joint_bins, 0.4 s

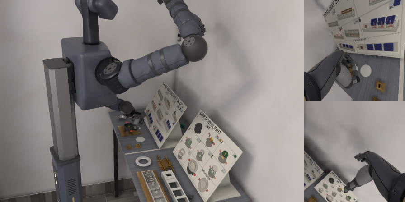R joints 126 43 -76 109 -94 97 -118, 475 -144 696, 15 1 -99, 99 6 15, 96, tips 15 -12 123, 21 106 124, 4 106 125, -13 107 122, -28 104 102. L joints 10 26 -66 113 -21 -98 96, 361 120 87, 6 4 -100, -85 -52 -7, 8, tips 18 -31 107, 18 -61 108, 7 -45 63, -10 -43 56, -22 -41 51. Torso joints 859. Base. Camera -387 -1243 1006, 47 77 -43, 86 -51 4

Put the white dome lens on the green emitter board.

128 127 128 127 128 128 128 255 128 128 128 128 128 128 128 128 128 128 128 128 128 128 128 117 182 145 147 147 159 135 0 128 128 128 128 128 128 128 128 128 128 128 128 128 128 128 127 128 128 128
